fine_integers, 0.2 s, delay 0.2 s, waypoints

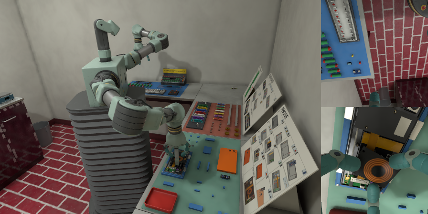R 356 -341 842, 4 -1 -100, 81 -58 4, 43, tips 0 -29 132, 27 14 134, -27 14 134. L 164 588 1123, 0 0 -100, 0 -100 0, 142, tips 0 82 147, 71 -41 147, -71 -41 147. Base. Camera 281 -1075 1450, 1 91 -42, 100 -4 -6
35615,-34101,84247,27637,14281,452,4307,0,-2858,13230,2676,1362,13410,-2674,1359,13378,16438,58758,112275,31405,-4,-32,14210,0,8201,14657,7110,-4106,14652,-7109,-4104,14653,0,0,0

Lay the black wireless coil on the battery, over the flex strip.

35309,-33740,83930,26695,16410,23,2870,0,-2841,13214,2273,1282,13261,-2268,1276,13225,16382,58732,112267,31405,0,-17,14210,0,8202,14656,7110,-4106,14652,-7111,-4105,14652,11,60,10
